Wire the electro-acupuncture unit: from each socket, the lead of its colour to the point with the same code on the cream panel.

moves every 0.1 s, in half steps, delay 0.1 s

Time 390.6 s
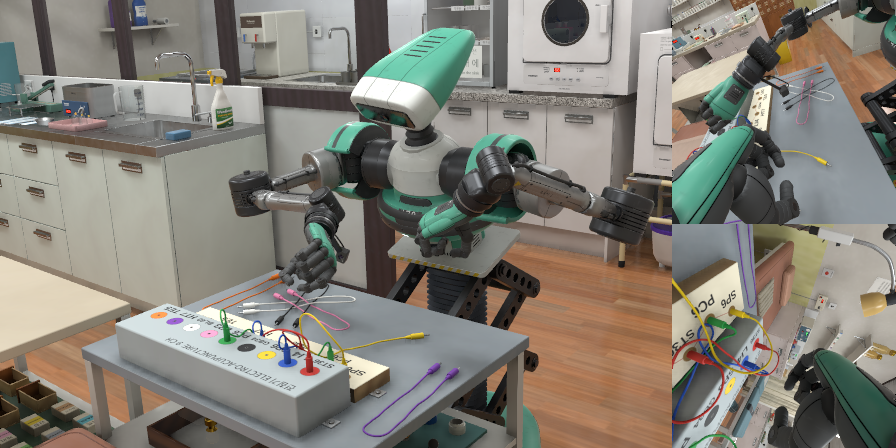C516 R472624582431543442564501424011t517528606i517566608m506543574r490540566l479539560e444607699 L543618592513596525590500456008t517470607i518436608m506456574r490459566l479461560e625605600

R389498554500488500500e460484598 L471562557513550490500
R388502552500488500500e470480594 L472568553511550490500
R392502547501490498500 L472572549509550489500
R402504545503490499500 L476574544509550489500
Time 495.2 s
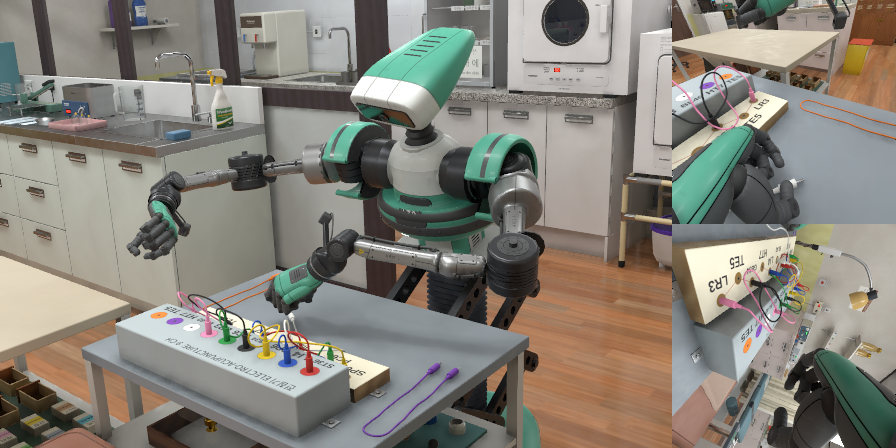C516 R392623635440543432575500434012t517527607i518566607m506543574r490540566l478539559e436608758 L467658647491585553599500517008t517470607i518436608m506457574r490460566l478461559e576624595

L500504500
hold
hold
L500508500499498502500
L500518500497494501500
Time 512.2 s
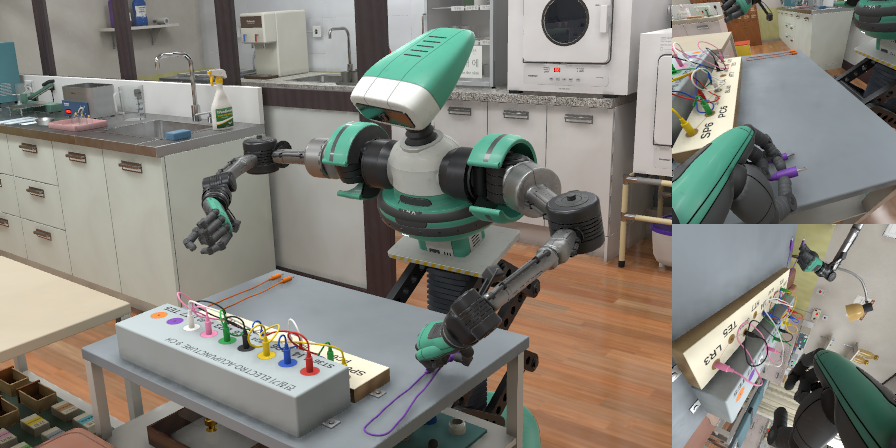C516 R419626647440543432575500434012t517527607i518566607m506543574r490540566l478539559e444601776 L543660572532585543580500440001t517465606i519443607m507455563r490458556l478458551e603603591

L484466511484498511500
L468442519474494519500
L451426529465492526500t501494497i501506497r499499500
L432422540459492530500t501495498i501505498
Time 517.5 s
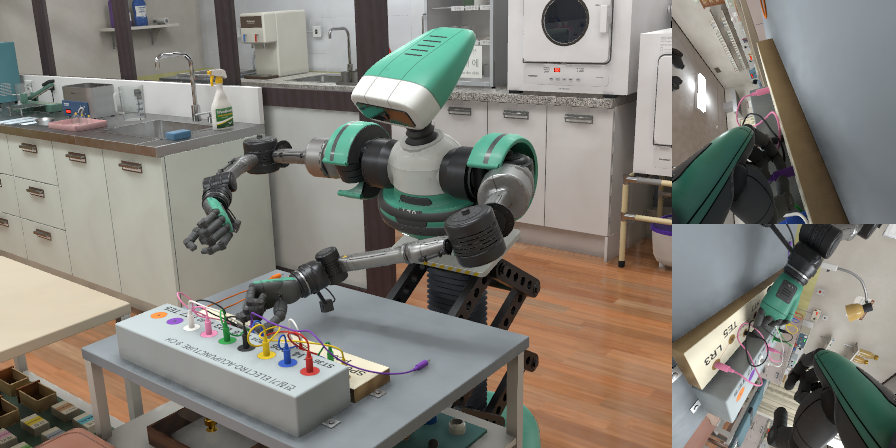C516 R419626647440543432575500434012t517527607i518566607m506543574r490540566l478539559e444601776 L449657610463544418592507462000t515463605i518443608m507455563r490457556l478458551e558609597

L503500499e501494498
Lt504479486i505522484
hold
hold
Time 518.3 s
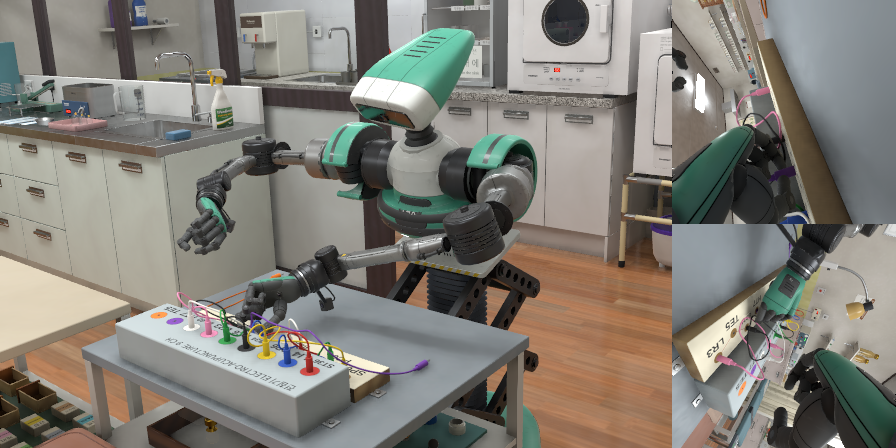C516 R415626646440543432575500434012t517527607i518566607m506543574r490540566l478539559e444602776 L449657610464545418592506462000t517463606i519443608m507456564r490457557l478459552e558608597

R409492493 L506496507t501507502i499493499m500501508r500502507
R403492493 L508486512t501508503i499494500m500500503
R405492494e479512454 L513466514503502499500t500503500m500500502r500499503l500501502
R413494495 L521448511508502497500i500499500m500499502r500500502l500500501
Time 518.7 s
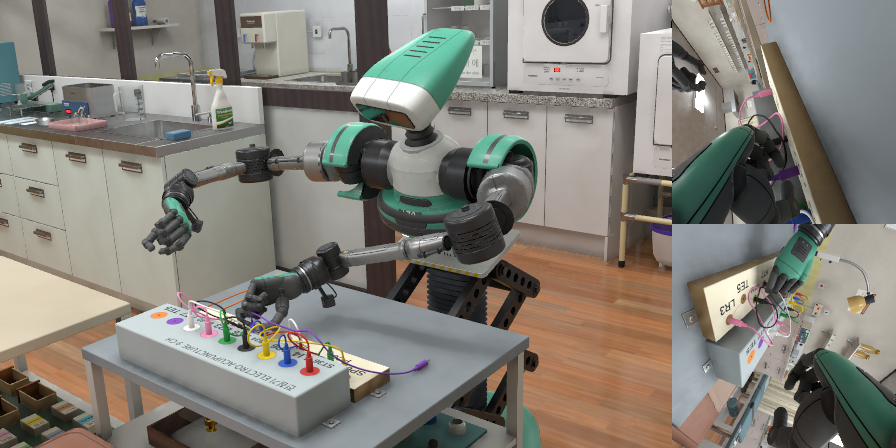C516 R395624645440543432575500434012t517527607i518566607m506543574r490540566l478539559e440606769 L451655611464545418592506462009t518470608i518436607m507457572r490460564l479460558e558607597

R436494496 L537432501517504492500i500501500l500500501
R461498499500500500500 L554424491527508488500e571434476
R483496499 L570428478537512481500
L583440469544512478500
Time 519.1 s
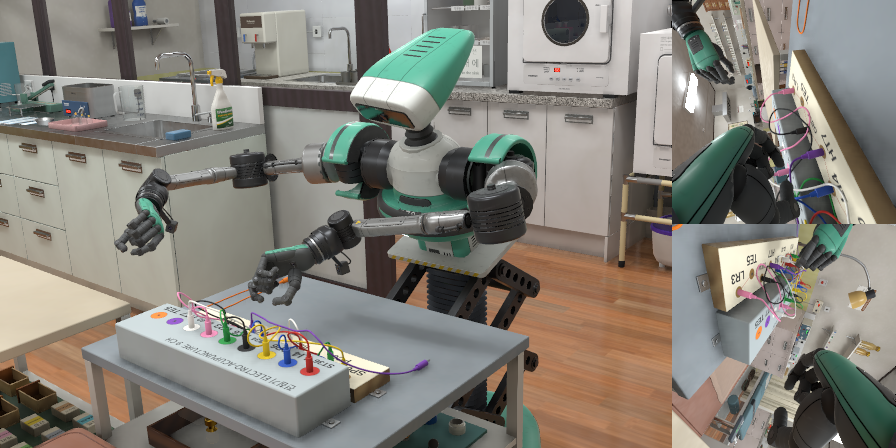C516 R382623644440543432575500434012t517527607i518566607m506543574r490540566l478539559e437607761 L460641611464559428591505459009t518470606i518436608m507457574r490460566l478461559e568598593

L595456463548512475500
L601466459549514473500e617478501
R500500500 L605478454547514472500e609506506
L609488449547512472500
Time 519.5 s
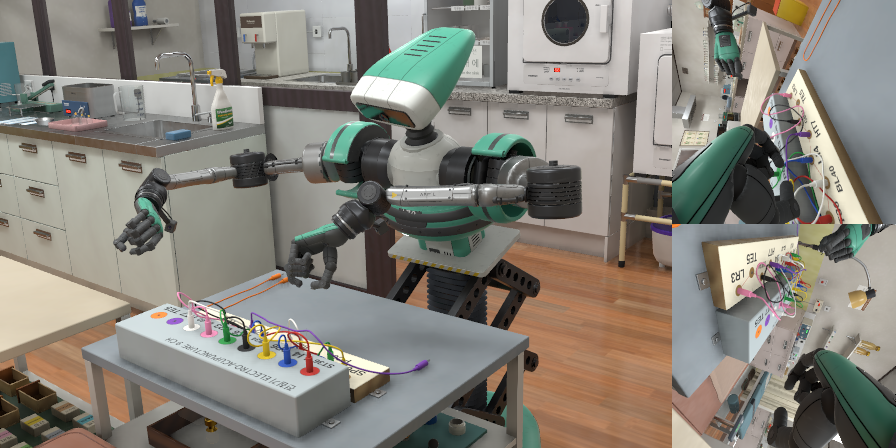C516 R382623644440543432575500434012t517527607i518566607m506543574r490540566l478539559e437607760 L480633604472585455587503451009t518470606i518436608m507456574r490460566l478461559e593588591

L610500447547512472500
L608510447546514470500
L606522448544514469500
L599530452545514467500
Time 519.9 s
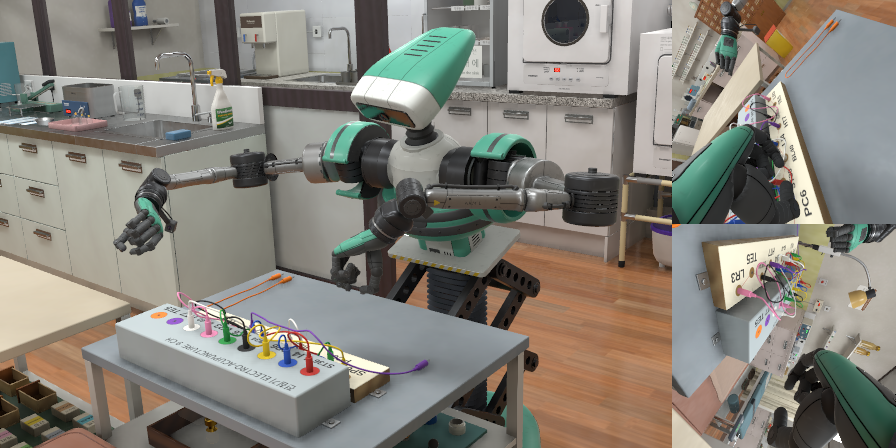C516 R382623644440543432575500434012t517527607i518566607m506543574r490540566l478539559e437607760 L504635594488598487583502444009t518470606i518436608m507456574r490460566l478461559e610593593

L590540454543512466500e494510498
L579550458541512466500
L566560463542512464500
L552570470540512463500
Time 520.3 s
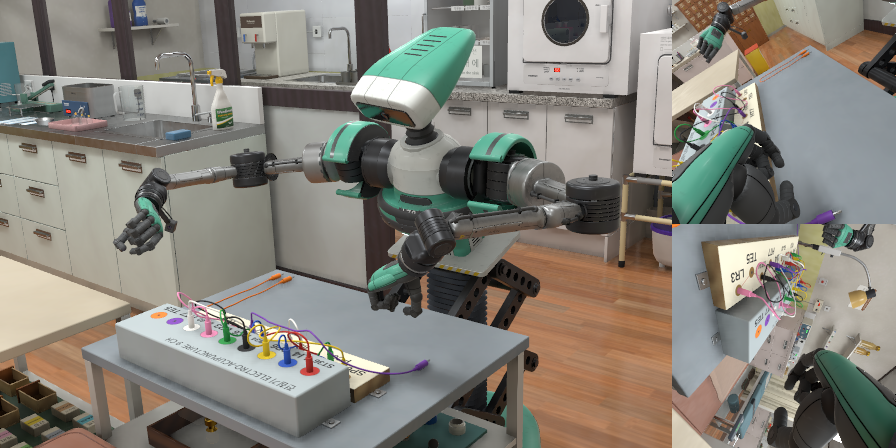C516 R382623644440543432575500434012t517527607i518566607m506543574r490540566l478539559e437607760 L523643586512598518578502437009t518470606i518436608m507456574r490460566l478461559e611596594

L533572479534510467500
L518566488527508473500
L511550496516506483500
L505530498506504492500e476508496
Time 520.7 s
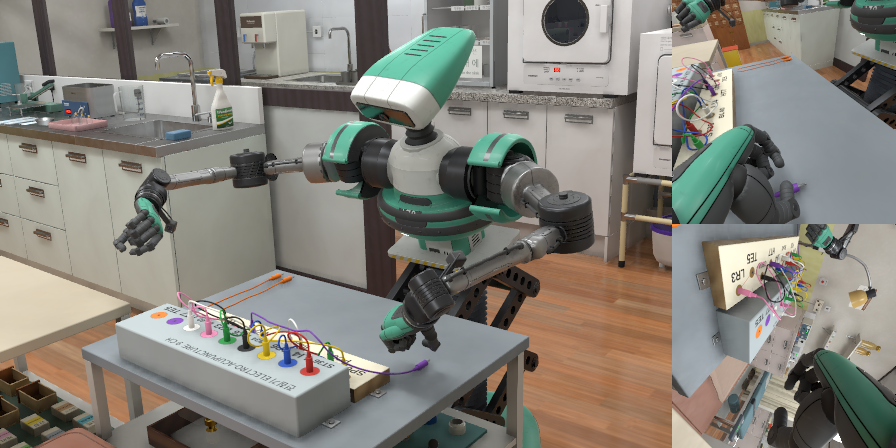C516 R382624644440543432575500434012t517527607i518566607m506543574r490540566l478539559e437607760 L530658583535585539573501432009t518470606i518436608m507456574r490460566l478461559e597604591

L503514499e490498498
L500504500
L500498500500500500500
hold
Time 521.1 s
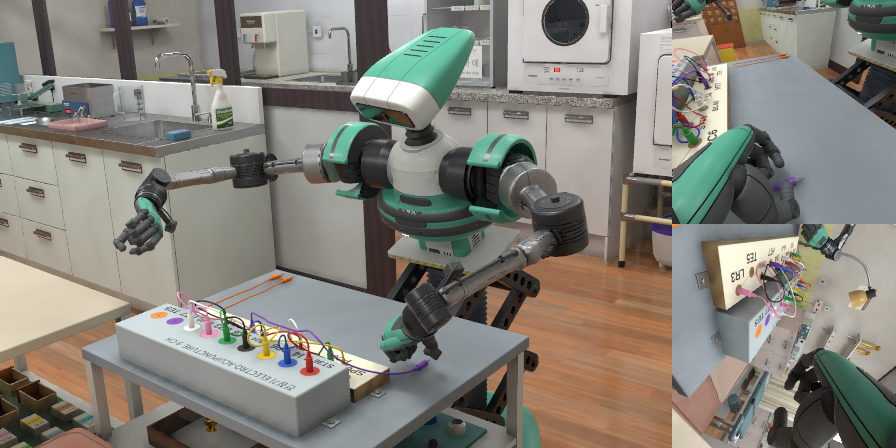C516 R382623644440542432575500434012t517527607i518566607m506543574r490540566l478539559e437607761 L531660582536585539573500431009t518470606i518436608m507456574r490460566l478461559e595603590

L500500500
L499502502
L499508502
L500518500
L498528499
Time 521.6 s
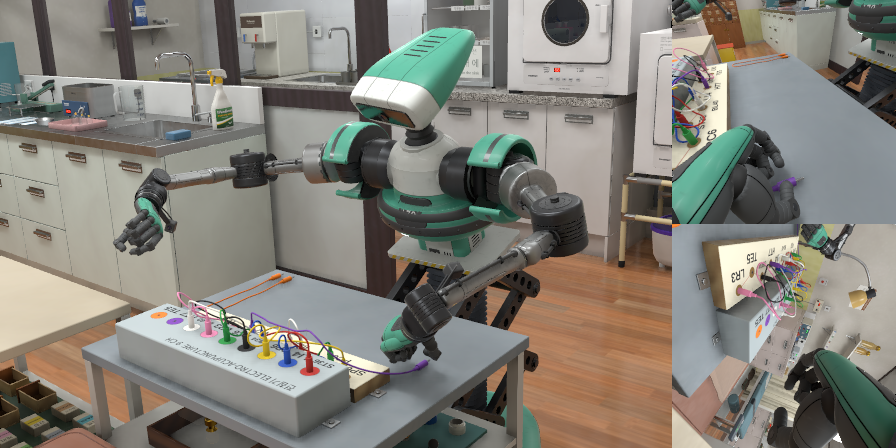C516 R382624644440543432575500434012t517527607i518566607m506543574r490540566l478539559e437607760 L530661583536585539573500431009t518470606i518436608m507456574r490460566l478461559e595604590

L498532499
L500528500
L501522498
L501522498l500500501
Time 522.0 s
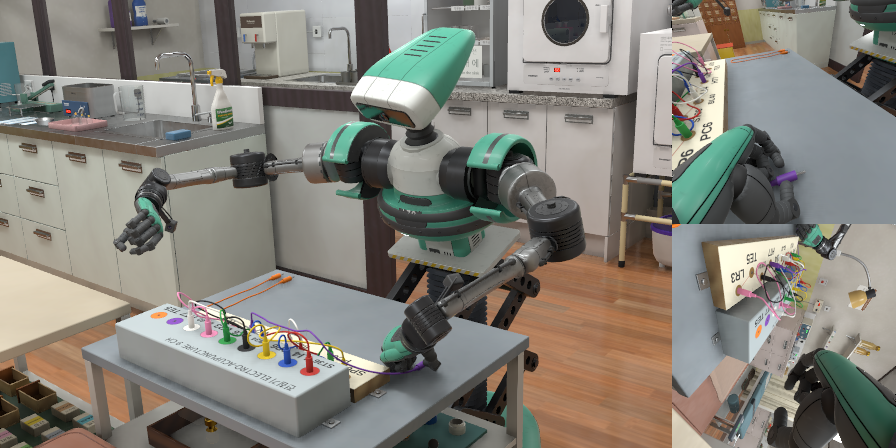C516 R382623644440542432575500434012t517527607i518566607m506543574r490540566l478539559e437607760 L530666583536585538573501431009t518470606i518436608m507456574r490460566l479461559e594606591

L500520496
L500518496
hold
Ll499500501
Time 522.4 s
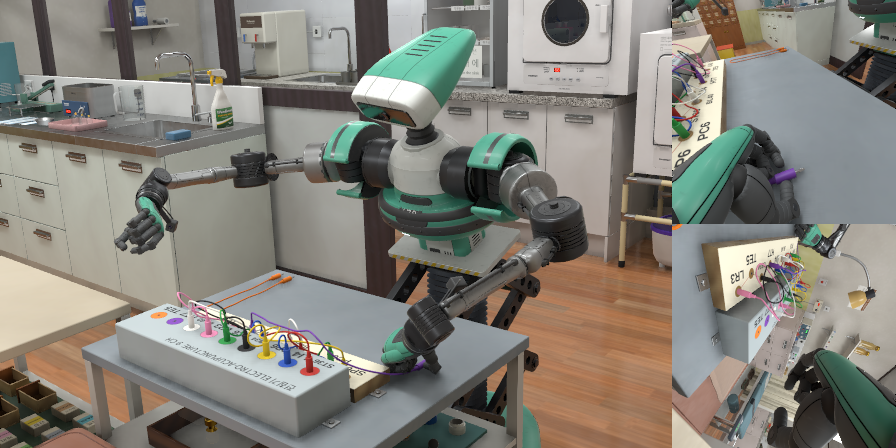C516 R383623644440542432575500434012t517527607i518566607m506543574r490540566l478539559e437607760 L530667583533587536572501431008t518470606i518436608m507456574r490460566l479461559e595607591

hold
hold
L500506496
L500496496
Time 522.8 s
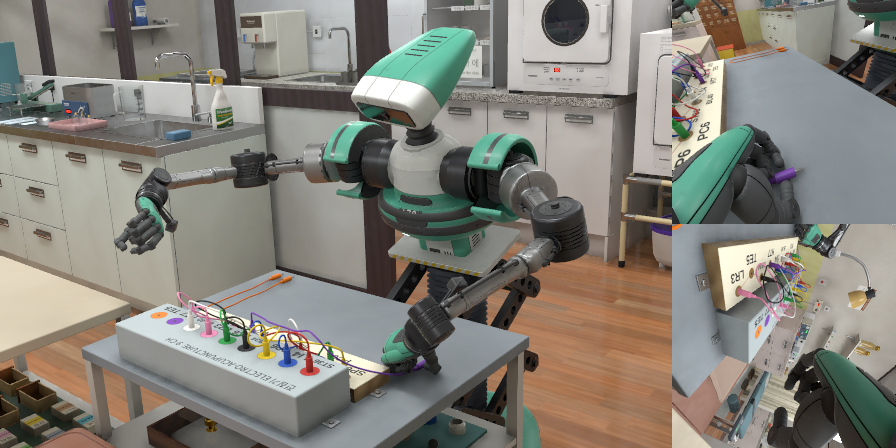C516 R382623644440542432575500434012t517527607i518566607m506543574r490540566l478539559e437608760 L530668583533587536572502431008t518470606i518436608m507456574r490460566l479461559e596607591

L497482497
L497468497
L499466497
L500476500
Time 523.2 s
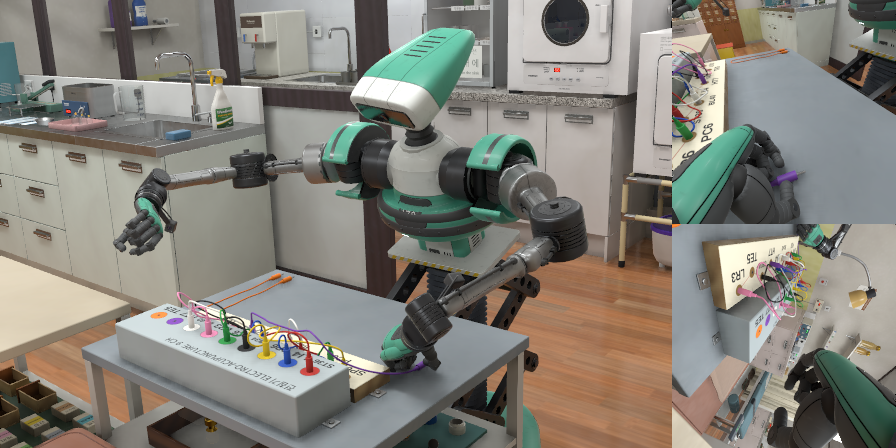C516 R382624644440543432575500434012t517527607i518566607m506543574r490540566l478539559e437608760 L530664582535586538572500431008t518470606i518436608m507456574r490460566l478461560e595606590

L501488503e496490498
hold
L500498500
hold
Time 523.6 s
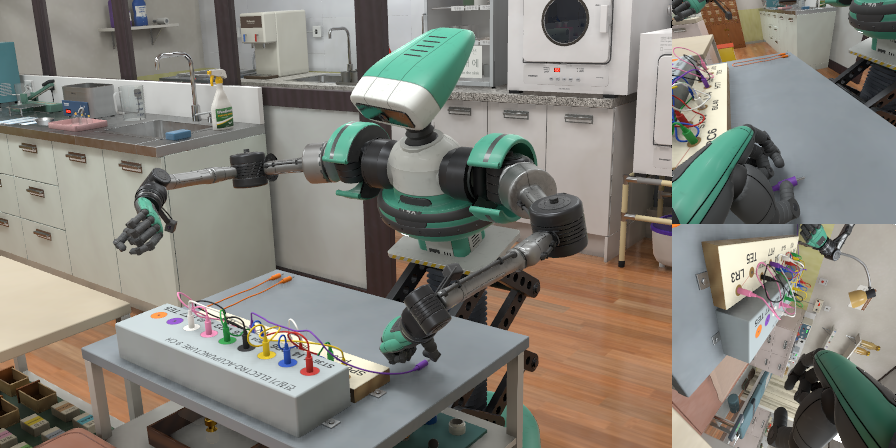C516 R382623644440543432575500434012t517527607i518566607m506543574r490540566l478539559e437607760 L530661582536585539573500431008t518470606i518436608m507456574r490460566l478461560e595604590

hold
hold
L501490498493500506500
L503482497488500512500
L506484496481500518500
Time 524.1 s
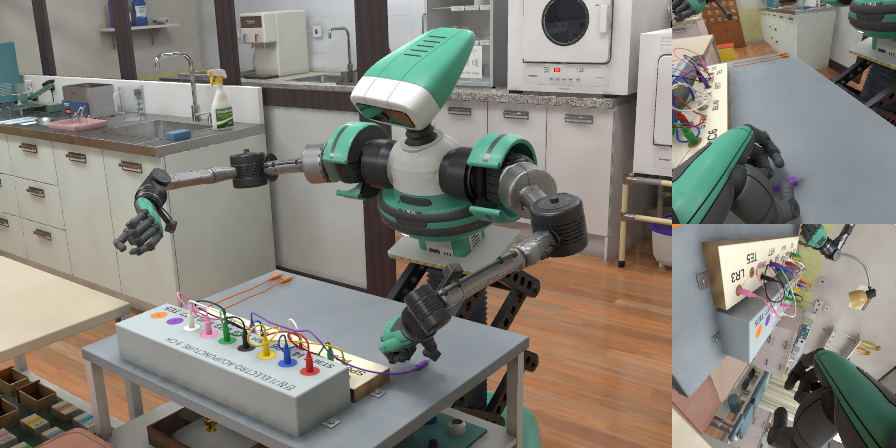C516 R382624644440543432575500434012t517527607i518566607m506543574r490540566l478539559e437607761 L530660582535586537573500431008t518470606i518436608m507456574r490460566l478461560e596603590

L503492497479500519500
L501502503485502515500
L499512506492502508500
L499512506
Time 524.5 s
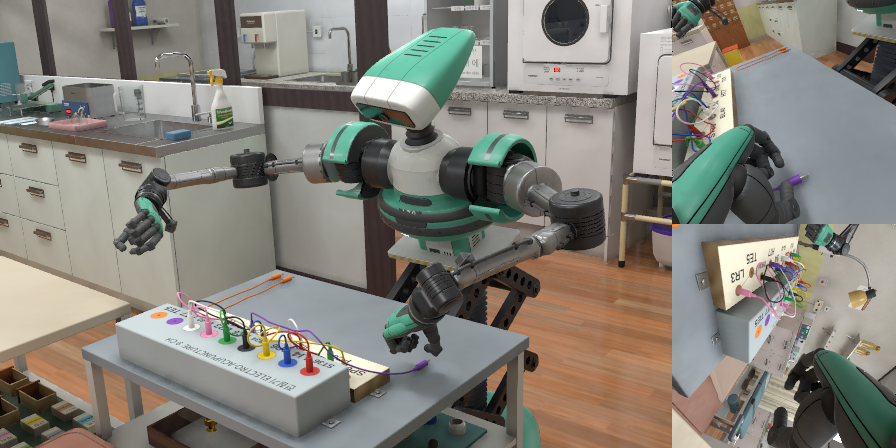C516 R382623644440542432575500434012t517527607i518566607m506543574r490540566l478539559e437607760 L530659581524594525572500431008t518470606i518436608m507456574r490460566l478461560e604602592

hold
hold
hold
L500508500500502500500
L499518497500504500500
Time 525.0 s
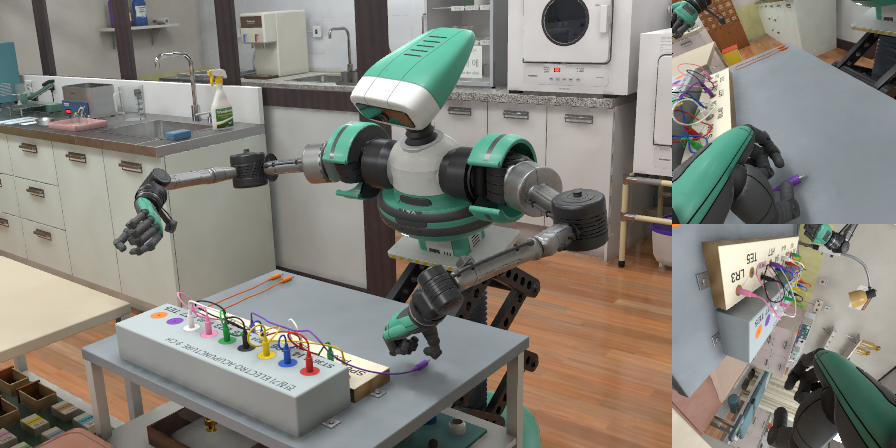C516 R382623644440543432575500434012t517527607i518566607m506543574r490540566l478539559e437607760 L530660582523594524572500431008t518470606i518436608m507456574r490460566l478461560e605602592

L499528497500506500500
L499532497500506500500
L500528500
L500522500
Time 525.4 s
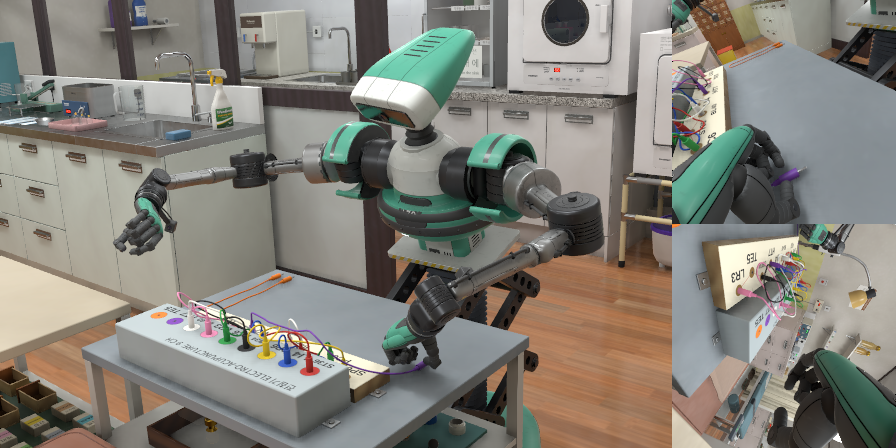C516 R382624644440543432575500434012t517527607i518566607m506543574r490540566l478539559e437607760 L530665581524594524570500428008t518470606i518436608m507456574r490460566l478461560e603604591

L500514500
L500508500e498496499
hold
Lt499500501
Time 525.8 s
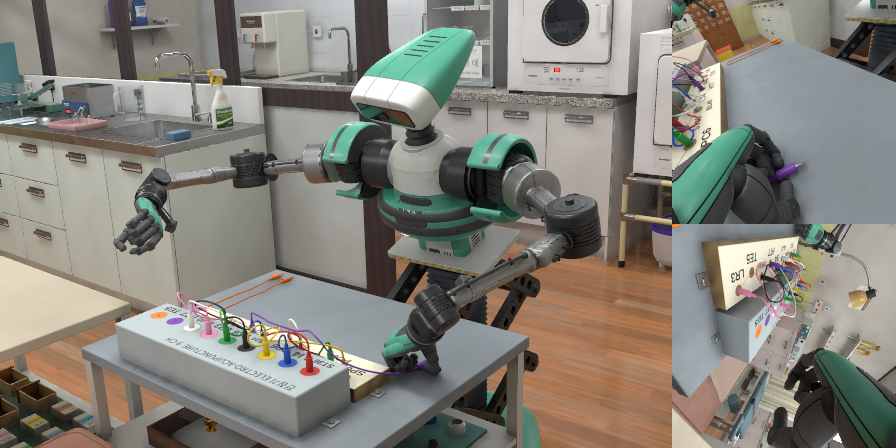C516 R382623644440542432575500434012t517527607i518566607m506543574r490540566l478539559e437607760 L530668581524594523569500428008t518470606i518437607m507456574r490460566l478461560e602605591

L502506501
Li500499501
Lt499498501i500502501
Lt499495501i500504501
hold
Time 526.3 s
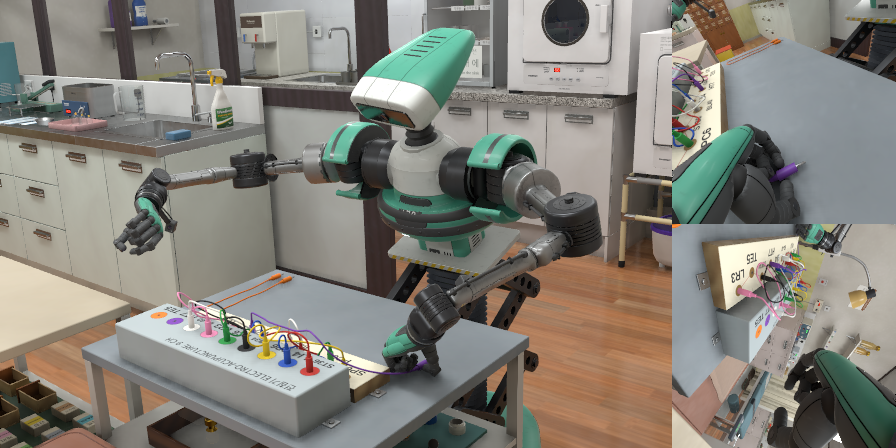C516 R382623644440543432575500434012t517527607i518566607m506543574r490540566l478539559e437608760 L530668581524594523569500428007t518469606i518437608m507456574r490460566l478461560e602605591

Li501505500
Li501505500
Li500501500
Lt500498498i500504498m500500499r500500499l501500499
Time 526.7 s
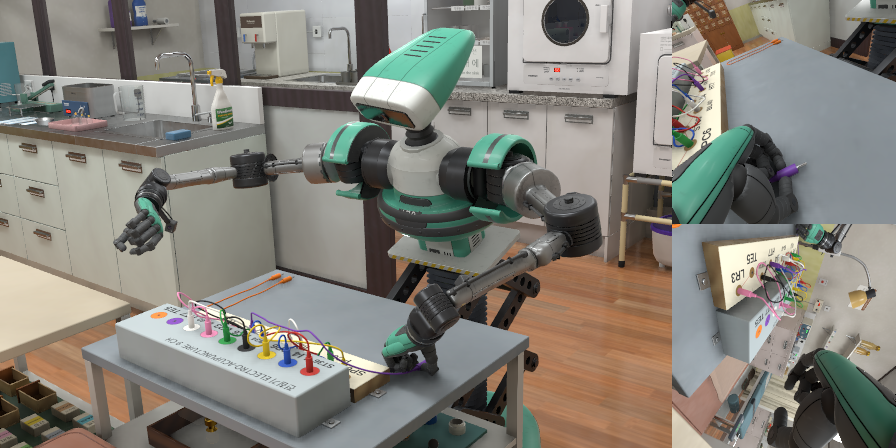C516 R382624644440543432575500434012t517527607i518566607m506543574r490540566l478539559e437608760 L530668581524594523569500428001t518465606i519442608m507456574r490460566l478461560e602605591

Lt500493495i501508495m500500497r500500497l501500497
Lt501489493i502512493
Lm500500497r500500497l501500497
Lt501488495i502512495m500500497r500500497l501500497
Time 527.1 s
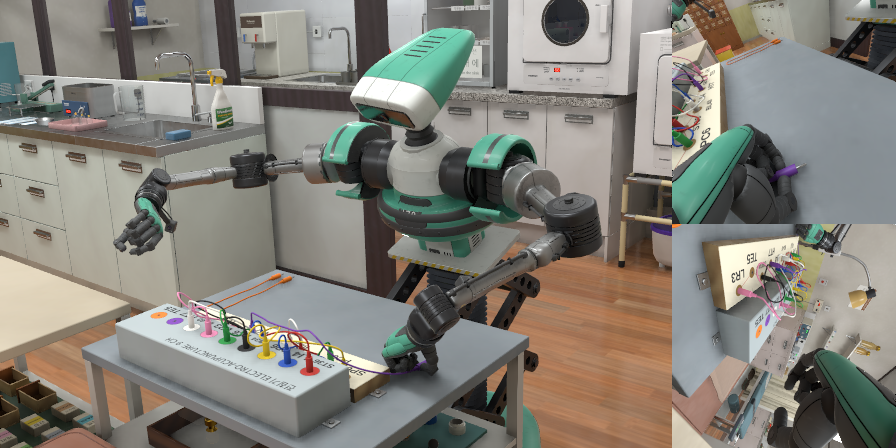C516 R382624644440543432575500434012t517527607i518566607m506543574r490540566l478539559e437608760 L530669582524594523569500428000t518464604i519443606m507456571r490460564l479461557e602605591

Lm500500497r500500497
L502500501m500500497r500500497l500500498
L502490501i499512493m500500497r500500497l500500498
L503480499
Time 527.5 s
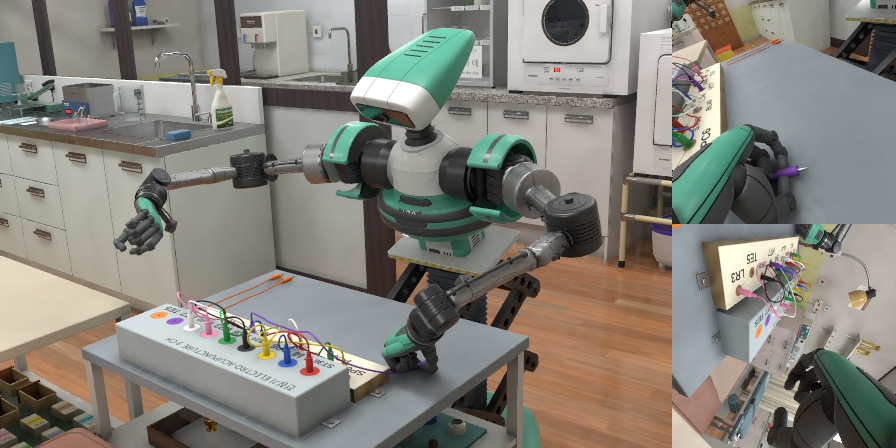C516 R382624644440543432575500434012t517527607i518566607m506543574r490540566l478539559e437608760 L530668582524594523569500428000t517464606i523444607m507456568r490460560l479461554e602605591

L500468500t503492496i497507496m500500497r500499497l500499498
L499462502t503495498i496504498m500500497l500499498
L499466502
L500478500t502495497m500499498r500499499l500499499
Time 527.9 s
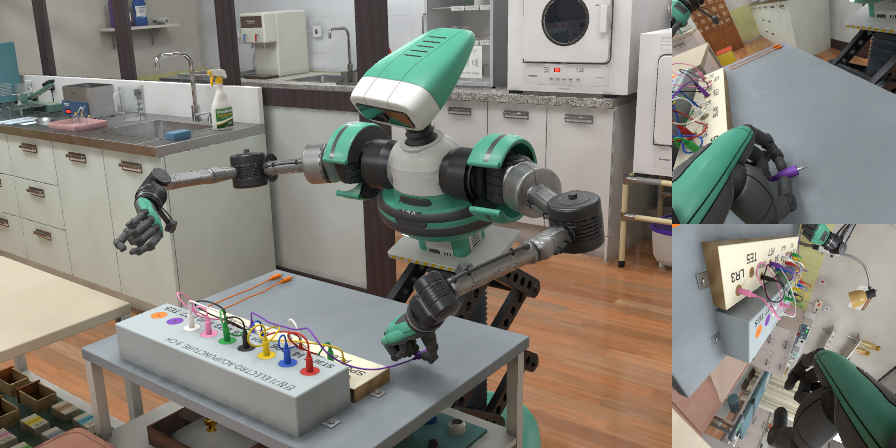C516 R382623644440543432575500434012t517527607i518566607m506543574r490540566l478539559e437608760 L530662582524594523569500428000t518465606i519444608m507456564r490460557l479460552e603603591

L501488498i501504498r500498499
hold
hold
hold
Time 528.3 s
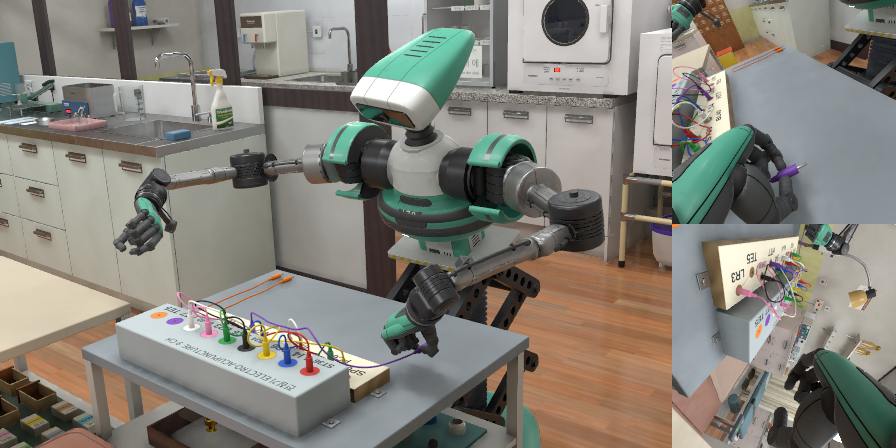C516 R382624644440543432575500434012t517527607i518566607m506543574r490540566l478539559e437608760 L530660581524594523569500428001t519465606i519443608m507455563r490458556l478459551e603602591

L498486499
L494468498
L488442493497500503500e493476497
L479424493495498507500
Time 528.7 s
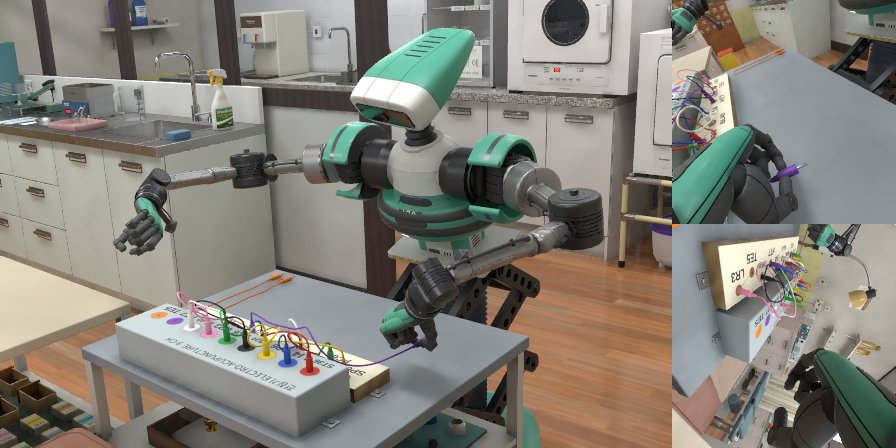C516 R382624644440543432575500434012t517527607i518566607m506543574r490540566l478539559e437608760 L529655581524594523569500428001t519465605i519443608m507455563r490458556l478459551e603601591

L464418502487494514500
L449426513478492521500
L431438523471490527500
L415448531467488531500i501506497r499499500l500499500e507480503
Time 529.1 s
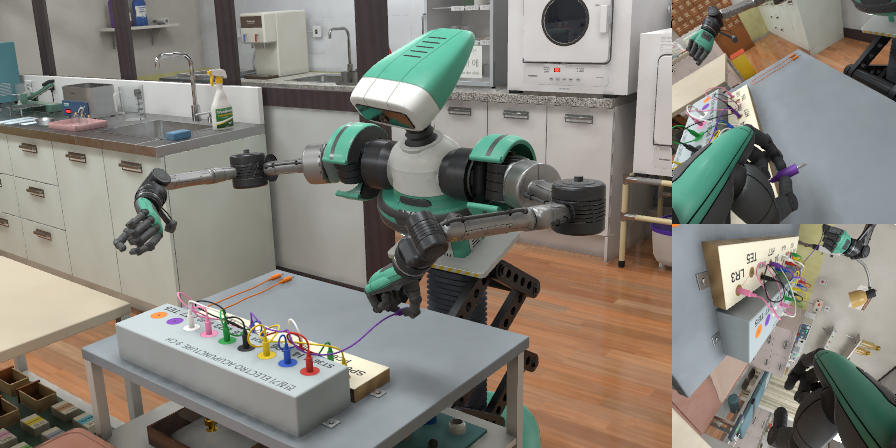C516 R382623644440543432575500434012t517527607i518566607m506543574r490540566l478539559e437608760 L519639581511599512573500431001t519465605i519443608m507455563r490458556l478459551e604596592

L401458538465488531500t501493497i501507496e491476500
L393466541467488527500t501492496i501508495e475478498
L390474542469488526500t501490495i502509494e459482495
L388480541469490526500t501489495i502510494e450480496
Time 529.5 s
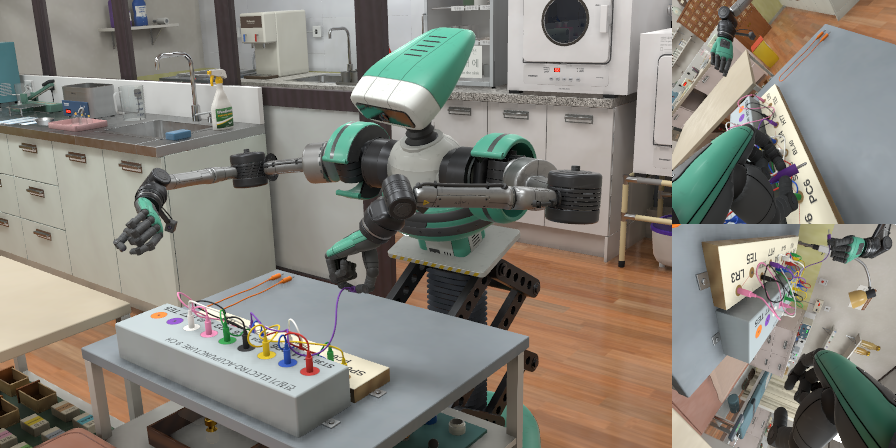C516 R382623644440543432575500434012t517527607i518566607m506543574r490540566l478539559e437607760 L497630588491599487578499438000t519465605i519443607m507455563r490457556l478458551e602591592

L387486540470490524500t501488494i502511493e438480497
L385488539470490524500e428474501
L385492539468490523500t501487494i502513493
L385494539467490521500
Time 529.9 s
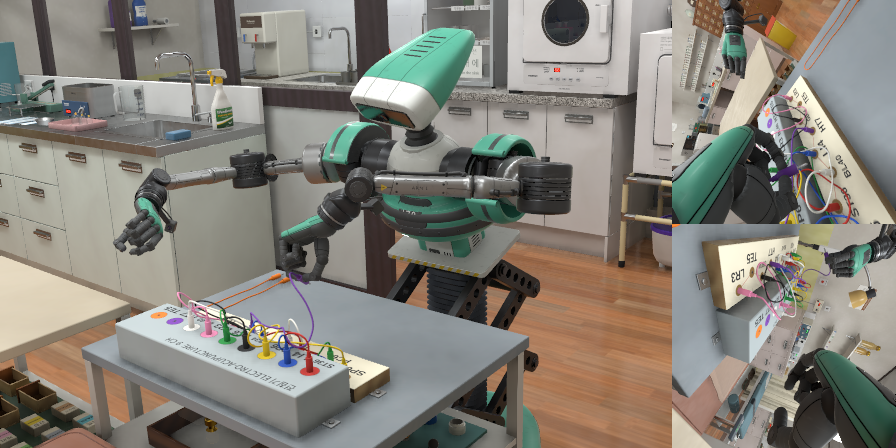C516 R382624644440543432575500434012t517527607i518566607m506543574r490540566l478539559e437608760 L473627596476591465583500444000t518464605i520443607m507455563r490457556l478458551e588586591

L384498537467490521500
L382502536466490522500
L383508534464488522500e392492538
L384512532462488523500e388504547
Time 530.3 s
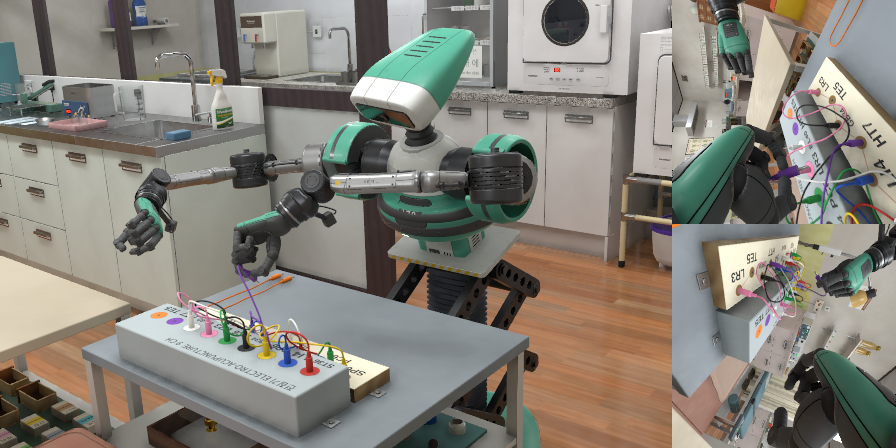C516 R382624644440543432575500434012t517527607i518566607m506543574r490540566l478539559e437608760 L447626603468576443587500450000t518464606i522444608m507455563r490457556l478458551e568582595

L386516527458488521500t504487493i500513492
L391524520456488520500
L401530512458488521500
L418534504464490517500
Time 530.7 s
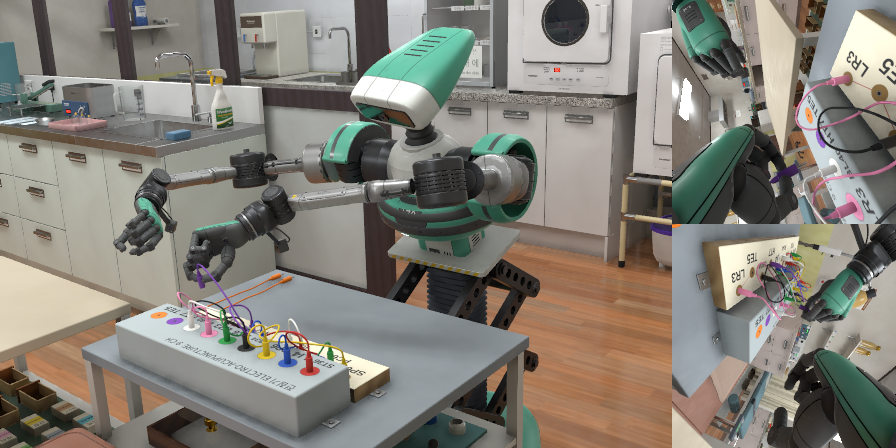C516 R382624644440543432575500434012t517527607i518566607m506543574r490540566l478539559e437607760 L423629608464551422591500458000t520464606i519444608m507455563r490457556l478458551e544585607

L443536497476494511500e448564545
L466534494486498507500e472562525
L483528493e489546510
L495516496t501489494i502510494e498526504
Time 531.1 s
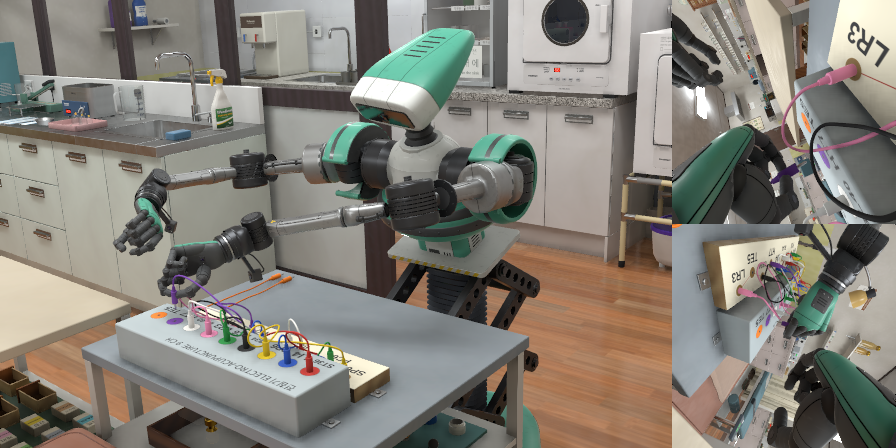C516 R382624644440543432575500434012t517527607i518566607m506543574r490540566l478539559e437608760 L412636607464536414593501462000t520464606i519444608m507455563r490457556l478458551e532598617

Lt500493497i501507496r500499499l500500499e500514500
L501502498t500495498i501505497
hold
L500500500
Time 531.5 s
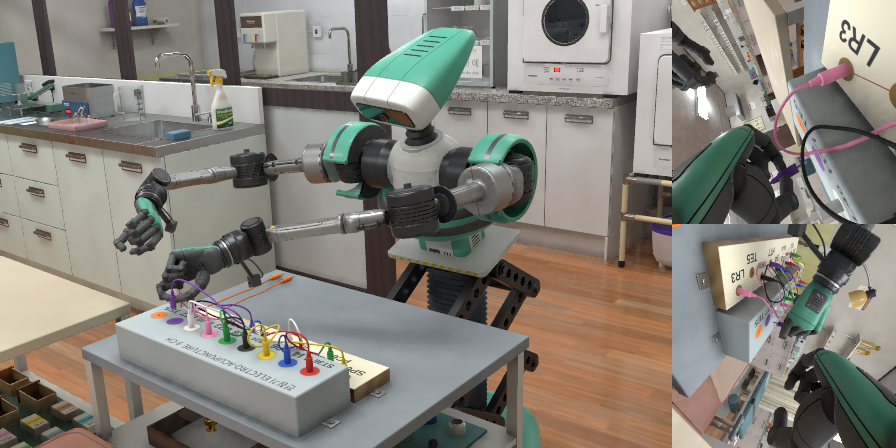C516 R382624644440543432575500434012t517527607i518566607m506543574r490540566l478539559e437607761 L412637607464536414592501462000t519465606i519444608m507455563r490456555l478458550e532601617

hold
L500502500498500495500
L498508499496498489500e491506511
L497514501497498488500e490512513
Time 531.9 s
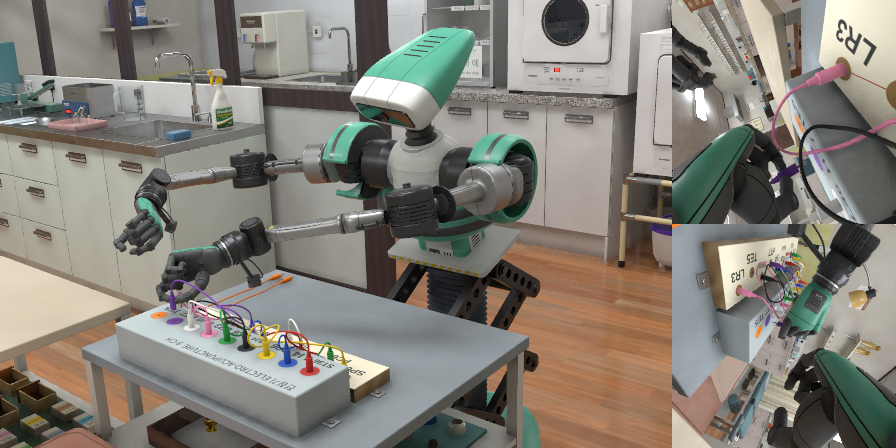C516 R382624644440543432575500434012t517527607i518566607m506543574r490540566l478539559e437608760 L412637607465536413592498462000t519465606i518443608m507455563r490456555l478458550e531601618

L497516501498500490500e493514510
L500514500499500493500e497516507
L502512501e498518504
L501510503500500500500e502518501
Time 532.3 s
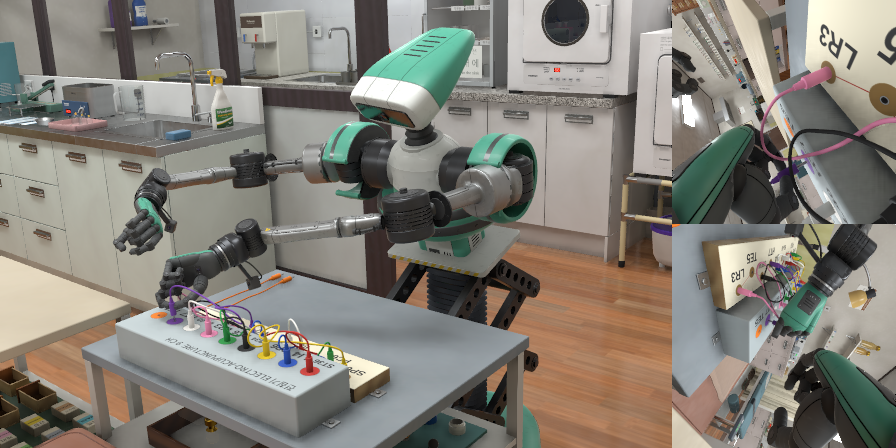C516 R382623644440543432575500434012t517527607i518566607m506543574r490540566l478539559e437607761 L411641607468537413592491463000t519465606i518443608m507455563r490456555l478458550e530604620

L501508503e503516499
Lt500493497i501507496
L502504501t501492496i502508495l501500501
Lt501491496i502509495
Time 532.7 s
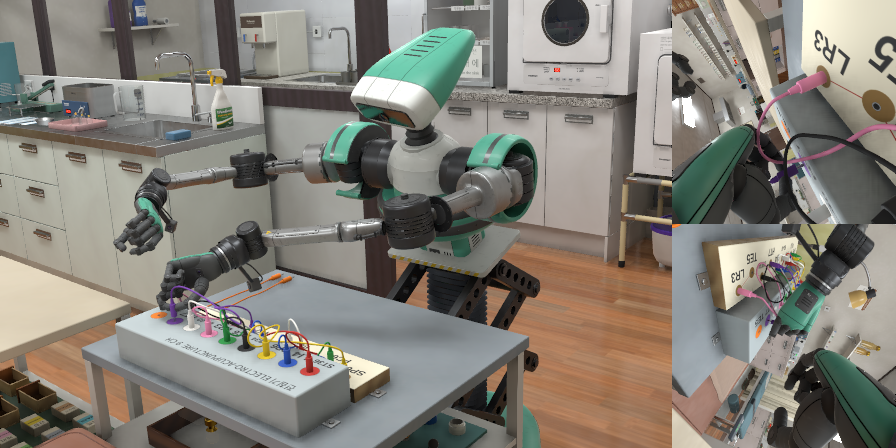C516 R382623644440543432575500434012t517527607i518566607m506543574r490540566l478539559e437607760 L411642607468536413592492463000t518465606i518443608m507455563r490456555l478458550e530607620

Lt501489495i502511494
Lt502486492i503514491r500501501
L503508499t503480487i505519486
L504512500t503479487i505520485e503516497
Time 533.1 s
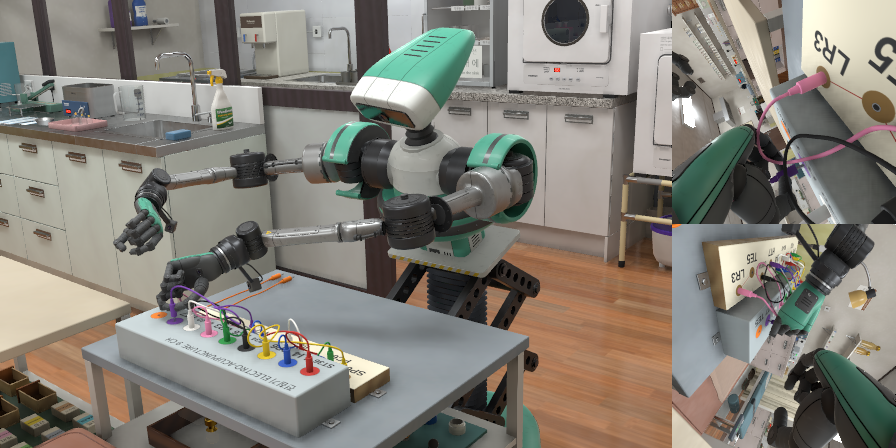C516 R382624644440543432575500434012t517527607i518566607m506543574r490540566l478539559e437608760 L411642607468536413592492463000t518464606i518443608m507455563r490457556l478458551e530607620

L505518498i505521485e505524498
L505526498r500500499e504524500
L505526498
L505530498
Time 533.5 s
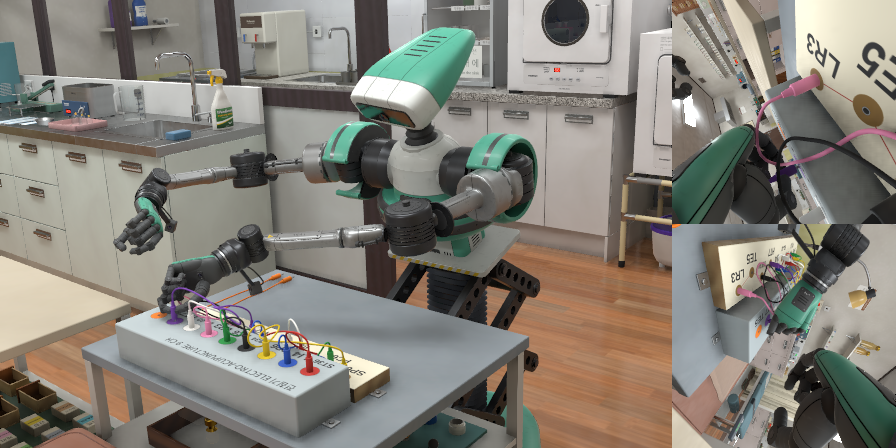C516 R382623644440542432575500434012t517527607i518566607m506543574r490540566l478539559e437607761 L412643607467536413592492462000t518463605i518443608m507455563r490457556l478458551e531610620

L506532496
L504530495t504480487i505522484
L504524495
L503514497
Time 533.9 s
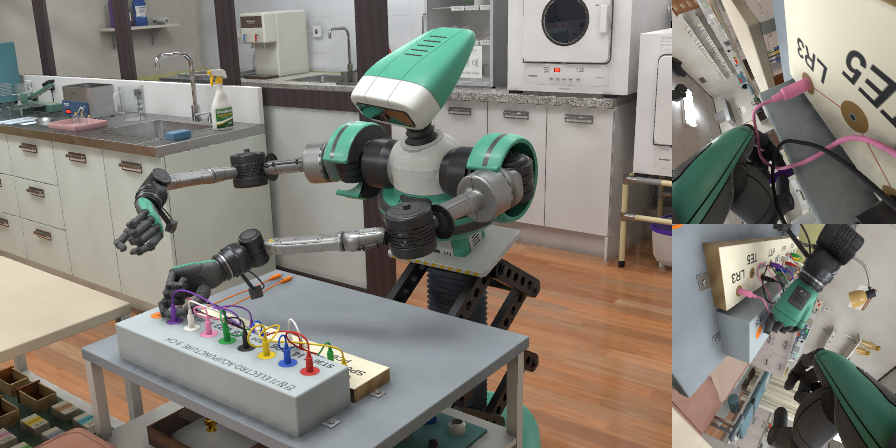C516 R382624644440543432575500434012t517527607i518566607m506543574r490540566l478539559e437607760 L412645607467536413592493462000t515463605i518442609m507455563r490457556l478458551e531612620

L503506497
L503498499
L503496499
L503498499
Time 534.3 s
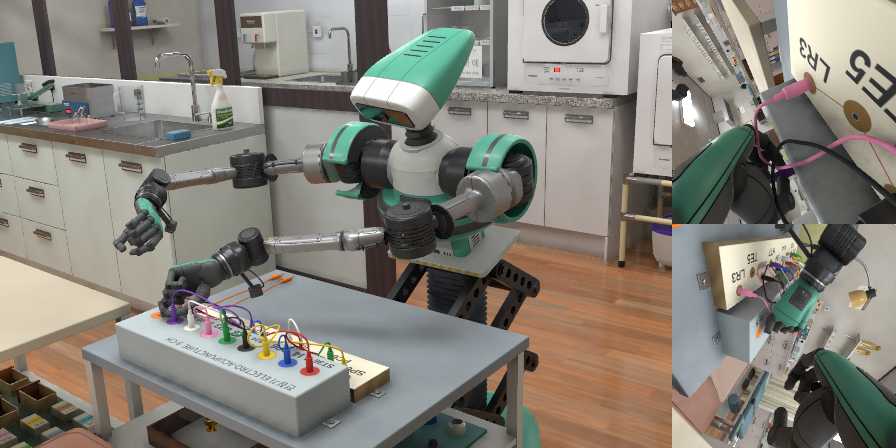C516 R382624644440543432575500434012t517527607i518566607m506543574r490540566l478539559e437608760 L412645607468537413592492463000t516463605i518443609m507455563r490457556l478458551e531612620

hold
hold
Lt504479486
Lt503485491i504517488m500500503r500501502l501501501
Lt501497498i501504495m500501506r500501503l501501503
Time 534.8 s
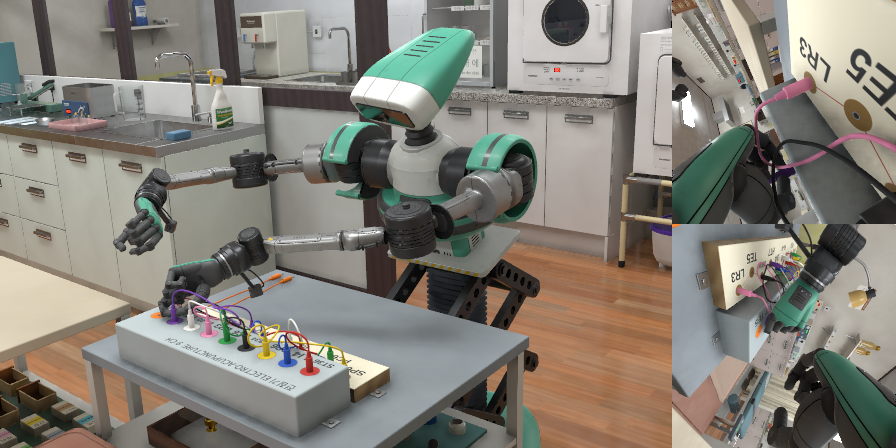C516 R382623644440543432575500434012t517527607i518566607m506543574r490540566l478539559e437607761 L412645607468537413592492463000t517463606i518443609m507455563r490457556l478458551e531611620

Lt501506501i500495499m500501510r500502508l501503506
Lt500507501i499494499m500501508r500501505l501502507
Lt500508502i499494500l500501505
Lt500504501m499500502r500500502l500500502
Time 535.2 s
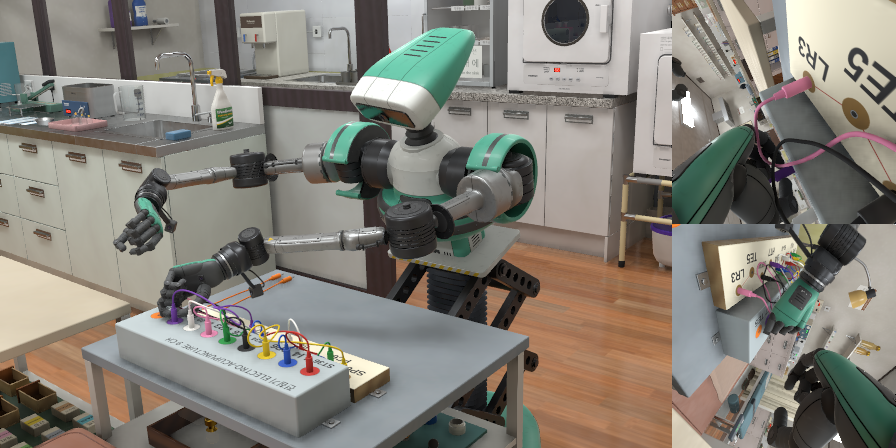C516 R382624644440543432575500434012t517527607i518566607m506543574r490540566l478539559e437607760 L412645607468537413592492463006t517468606i518438608m507457573r490459563l479461558e531611620

Lt500501500i500499500r500501503l500500501
Li500501500r500500502
Lm500500501r500500502
L501498503
L502494505
